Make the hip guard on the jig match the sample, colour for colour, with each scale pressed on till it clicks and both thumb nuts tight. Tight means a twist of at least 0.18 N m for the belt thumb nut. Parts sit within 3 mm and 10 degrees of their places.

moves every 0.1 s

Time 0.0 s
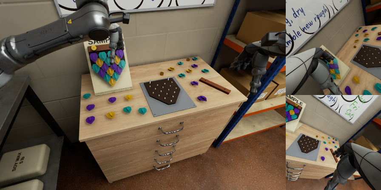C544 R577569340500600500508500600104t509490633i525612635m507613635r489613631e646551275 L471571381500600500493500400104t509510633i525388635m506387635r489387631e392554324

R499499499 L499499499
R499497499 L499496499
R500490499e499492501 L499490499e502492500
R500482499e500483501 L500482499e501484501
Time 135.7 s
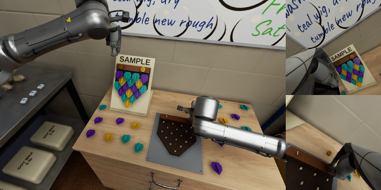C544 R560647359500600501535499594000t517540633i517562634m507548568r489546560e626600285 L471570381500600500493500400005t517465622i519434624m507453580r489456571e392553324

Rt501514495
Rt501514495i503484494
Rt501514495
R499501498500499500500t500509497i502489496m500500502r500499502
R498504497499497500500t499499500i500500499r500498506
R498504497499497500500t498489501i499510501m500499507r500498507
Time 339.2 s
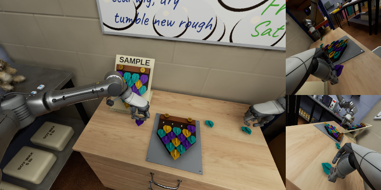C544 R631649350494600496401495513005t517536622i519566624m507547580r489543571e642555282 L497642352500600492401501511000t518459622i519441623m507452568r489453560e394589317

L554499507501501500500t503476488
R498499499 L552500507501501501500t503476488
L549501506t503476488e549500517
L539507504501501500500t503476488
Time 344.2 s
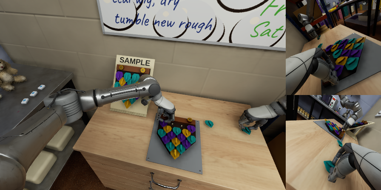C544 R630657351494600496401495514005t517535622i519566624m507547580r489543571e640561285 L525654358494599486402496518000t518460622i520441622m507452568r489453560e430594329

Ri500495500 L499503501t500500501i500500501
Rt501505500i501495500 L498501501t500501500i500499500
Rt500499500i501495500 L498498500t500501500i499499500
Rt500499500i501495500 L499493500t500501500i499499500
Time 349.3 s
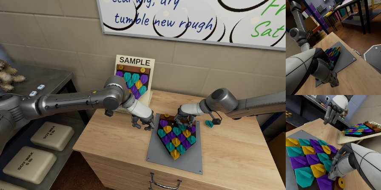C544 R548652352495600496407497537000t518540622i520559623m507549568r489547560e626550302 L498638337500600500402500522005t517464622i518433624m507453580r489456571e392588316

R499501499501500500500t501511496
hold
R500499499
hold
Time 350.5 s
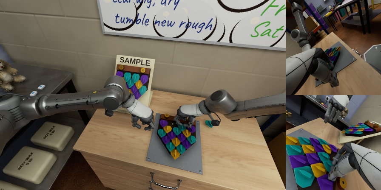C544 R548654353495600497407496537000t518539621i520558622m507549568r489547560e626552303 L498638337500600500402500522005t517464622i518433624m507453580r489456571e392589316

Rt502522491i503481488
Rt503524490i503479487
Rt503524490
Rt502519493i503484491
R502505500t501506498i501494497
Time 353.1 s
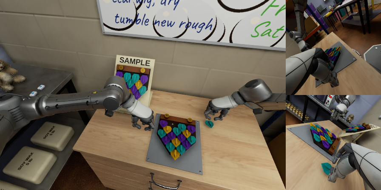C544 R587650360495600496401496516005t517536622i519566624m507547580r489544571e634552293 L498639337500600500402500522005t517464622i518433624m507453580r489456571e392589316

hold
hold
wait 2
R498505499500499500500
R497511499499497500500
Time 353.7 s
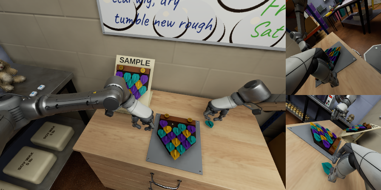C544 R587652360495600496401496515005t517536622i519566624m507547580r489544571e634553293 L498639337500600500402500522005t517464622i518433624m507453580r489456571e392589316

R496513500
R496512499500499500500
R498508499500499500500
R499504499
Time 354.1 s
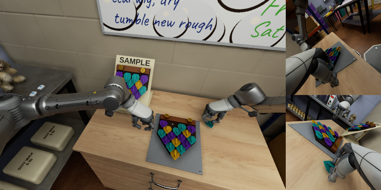C544 R586657360495600495401495512005t517536622i519566624m507547580r489544571e632557295 L498639337500600500402500522005t517464622i518433624m507453580r489456571e392589315

hold
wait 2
Rt500503500i500497500
R499500499t500504500i500495500
hold
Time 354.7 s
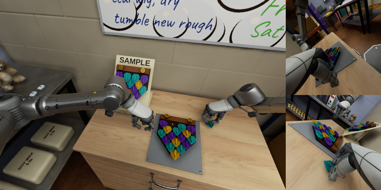C544 R586657360495600495401495512001t518538622i519563624m507547580r489544571e632558296 L498639337500600500402500522005t517464622i518433624m507453580r489456571e392589316

Rt500499500i501495500
Ri501495500
hold
R500499498i500495500
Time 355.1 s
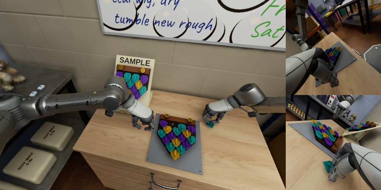C544 R586657360495600495401495512001t517536622i520559624m507547580r489544571e632558296 L498639337500600500402500522005t517464622i518433624m507453580r489456571e392589316

R500497498t500505499i500496498
R500492499t501514495i502488493m500500497r500500498
R498486499t502523490i504481486r500500497
R494474499t502522491m500500496r500500497
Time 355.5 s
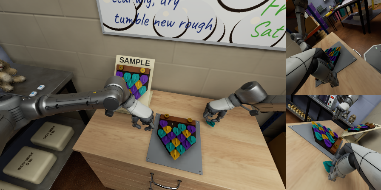C544 R586654359495600495401495512000t518538622i520557623m507547578r489544569e633556295 L498639337500600500402500522005t517464622i518433624m507453580r489456571e392589315

R488466499500501500500t501515494i503487491m500500497r500500497
R472472496499503499500t501510496i502491494m500500497r500500497
R456484495498504499500t501510496m500500497r500500497
R449492495498505499500t501513495i502488493m500500497r500500497
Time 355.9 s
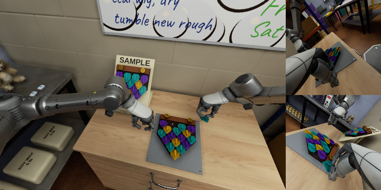C544 R572643358496600494402497517000t518539621i522557623m507547573r489544565e632547296 L498639337500600500402500522005t517464622i518433624m507453580r489456571e392589316

R447497495499505499500t501515494i501486491m500500497r500501497e482491519
R447499494499505499500t501517493i501484490m500500497r500501497
R447499494499505499500t502520492i502482488m500500497
R451500494499504499500t502522490i503480486m500501497r500501498
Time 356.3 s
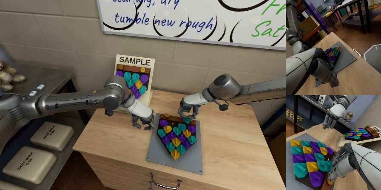C544 R549643356498600492403500525000t518539621i520557623m507547570r489545562e623542304 L498638337500600500402500522005t517464622i518433624m507453580r489456571e392588316

R456502495499504500500t502522490
R468508496500503500500t502523490i504479486r500501499
R480514497500502500500t502523490r499501499
R491514498t502523490
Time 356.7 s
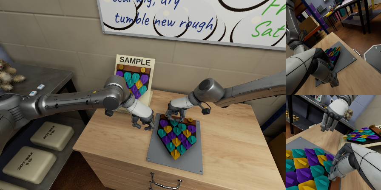C544 R537647354498600491404501529000t518539622i520557623m507548568r489546560e615543311 L498638337500600500402500522005t517464622i518433624m507453580r489456571e392588316

R498510499t502518493i503483490m500501499
R500504499t501512495i502488493m500501498r500501499
Rt500509496i501490495
Rt501509496
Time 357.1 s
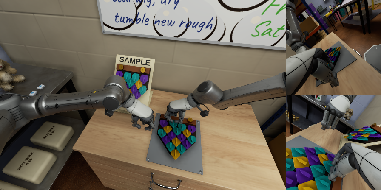C544 R536649354498600491404500529000t518539622i519557623m507549566r489547559e615546311 L498638336500600500402500522005t517464622i518433624m507453580r489456571e392588316

Rt501510497m500500501
Rt501510497i502491495r500500501
Rt501510496
Rt501510496
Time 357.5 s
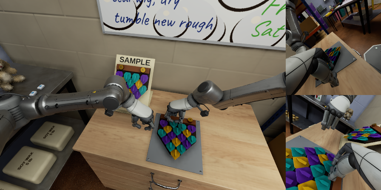C544 R536649354498600491404500529000t518539622i520557623m507549567r489547560e615546311 L498638337500600500402500522005t517464622i518433624m507453580r489456571e392588316

Rt501510496
Rt500510497
Rt500510497
Rt500510497
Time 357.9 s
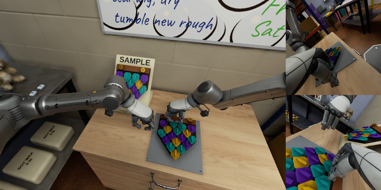C544 R537649354498600491404500529000t518539622i520557623m507549567r489547560e615546311 L498638337500600500402500522005t517464622i518433624m507453580r489456571e392588316

R500502499502503499500t500510496
R500505500502505499500t500510496
R499505500t500510496
R499505499501501500500t500510496
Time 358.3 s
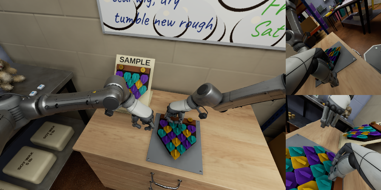C544 R536651355498600493406501533000t518539622i520557623m507549567r489547560e615546311 L498638337500600500402500522005t517464622i518433624m507453580r489456571e392588316

R500504499t500510496
R500504499t500510496
R500505500t500510496
R500505500t500510496
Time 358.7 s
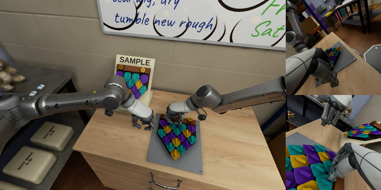C544 R536653355498600493406500533000t518538621i520557623m507549567r489547560e615549312 L498638337500600500402500522005t517464622i518433624m507453580r489456571e392588316

R501507500t501513495i502489494
R501508501t501515494i502487493
Rt501518494i502485492
R501507500t502520493i502483491m500499500
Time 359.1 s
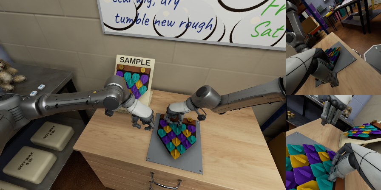C544 R536654356498600493406500533000t518538621i521557622m507549567r489547560e615550313 L498638337500600500402500522005t517464622i518433624m507453580r489456571e392588316

Rt502523491i502482489
Rt503524491i504480487
Rt502518494i503484491 L499499500
R501504500t501506498i501494497 L495497500
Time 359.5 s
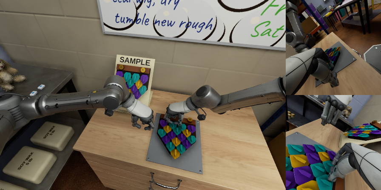C544 R536654356498600493406500533000t518538621i520556622m507548567r489547560e615550313 L498638337500600500402500522005t517464622i518433624m507453580r489456571e392588316

R501502500t500499500i500500501 L489494501
R501499500i500501500 L479489502
R501495500t500499500 L471486502
R501491500t500499500i500502500 L472491501
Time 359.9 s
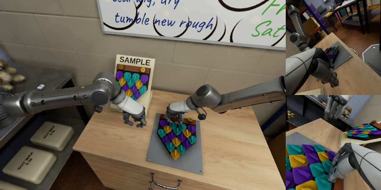C544 R536653355498600493406500533001t517536621i520558622m507548567r489547560e615548312 L488633337500600500402500522005t517464622i518433624m507453580r489456571e385584312

R501485498t500498500i500502500 L477498500
R504474494i499505501m500499504r500498503 L488504500
R508465490t500499501i499506501m500499506r501497507 L497506499
R515464481t500500501i499506501m500500506 L500504499
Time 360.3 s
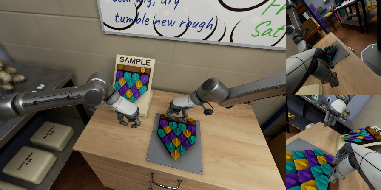C544 R539641352498600494406500533005t517534621i519563623m507547572r489545565e617539309 L483635337500600500402500522005t517464622i518433624m507453580r489456571e381582309

R522465473t500501501i499504501m500500507r500498507
R526466468m500500506
R527467467m500500502r500500503
R527468467m500500502r500500502
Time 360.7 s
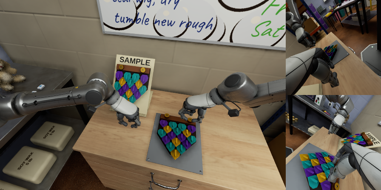C544 R551626339498600495406500533005t517535622i519566624m507547577r489544570e628525295 L483635338500600500402500522005t517464622i518433624m507453580r489456571e380583309

R526469468m500500502e523481461 L500500499
R524471469e524489459
R523474472e522496460
R519484476m500500501e518502467
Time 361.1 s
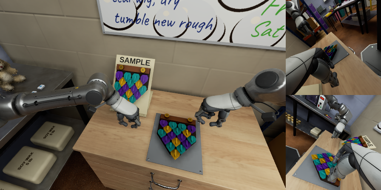C544 R561615327498600495406500533005t517535622i519566624m507547580r489543571e639519276 L483636338500600500402500522005t517464622i518433624m507453580r489456571e380583309

R514494482e513507478
R508502490e507508491
R503506497e502508501
R500504499
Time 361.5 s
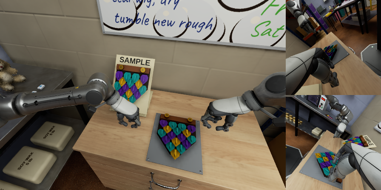C544 R564616323498600494406500533005t517535622i519566624m507547580r489543571e643522270 L483636338500600500402500522005t517464622i518433624m507453580r489456571e380583309

hold
hold
hold
hold
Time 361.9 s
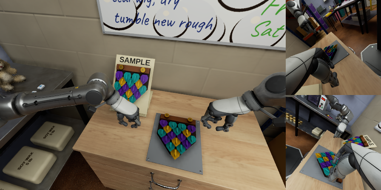C544 R564615323498600493406500533005t517535622i519566624m507547580r489543571e643522270 L483636338500600500402500522005t517464622i518433624m507453580r489456571e380583309

hold
hold
hold
hold
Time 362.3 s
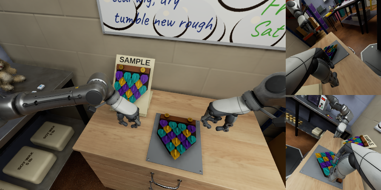C544 R564616323498600493406500533005t517535622i519566624m507547580r489543571e643522270 L483636338500600500402500522005t517464622i518433624m507453580r489456571e380583309

hold
hold
hold
hold
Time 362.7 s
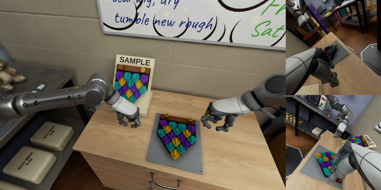C544 R564616323498600493406500533005t517535622i519566624m507547580r489543571e643522270 L483636338500600500402500522005t517464622i518433624m507453580r489456571e380583309

done
